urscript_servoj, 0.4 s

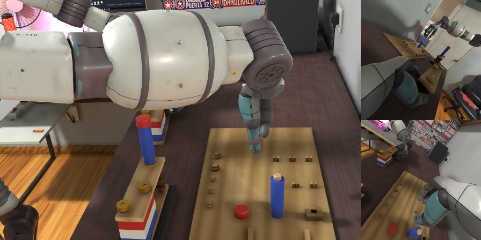R joints 86 46 -84 67 116 -61 -64, 799 -288 175, 0 0 -100, 28 96 0, 42, tips 22 26 153, 33 89 154, 9 89 154. L joints 54 45 -67 65 142 -74 -34, 580 199 44, -69 -61 -38, -67 74 1, 38, tips 22 -28 153, 29 -85 154, 5 -88 155. Torso joints 549. Base. Camera 666 -1069 634, -2 89 -46, 100 -2 -10
servoj([1.5025, 0.8009, -1.4695, 1.1707, 2.0162, -1.0587, -1.1111]) # right
rq_move(164) # right
set_thumb([0.022, 0.026, 0.153]) # right
set_index([0.033, 0.089, 0.154]) # right
set_middle([0.009, 0.089, 0.154]) # right
servoj([0.9417, 0.7829, -1.1630, 1.1419, 2.4742, -1.2896, -0.5930]) # left
rq_move(173) # left
set_thumb([0.022, -0.028, 0.153]) # left
set_index([0.029, -0.085, 0.154]) # left
set_middle([0.005, -0.088, 0.155]) # left
set_torso([0.549])
set_base([0.000, 0.000, 0.0000])

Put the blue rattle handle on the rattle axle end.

servoj([1.5052, 0.5770, -1.4069, 0.6264, 2.0743, -1.4554, -1.6865]) # right
rq_move(163) # right
set_thumb([0.021, 0.026, 0.153]) # right
set_index([0.034, 0.089, 0.154]) # right
servoj([0.9414, 0.7819, -1.1632, 1.1402, 2.4746, -1.2905, -0.5933]) # left
rq_move(205) # left
set_thumb([0.022, -0.039, 0.151]) # left
set_index([0.029, -0.079, 0.153]) # left
set_middle([0.005, -0.083, 0.153]) # left
